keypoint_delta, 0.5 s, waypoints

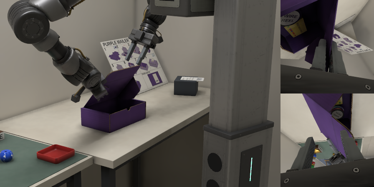R -27 299 1707, -42 85 -30, 78 18 -60, 48. L -155 402 1581, 11 52 85, -57 -66 48, 7. Base. Camera 540, 0 25 97, 100 0 0

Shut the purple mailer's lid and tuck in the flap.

R421489393506508536506518539 L499501499504504497496495504 B500500500
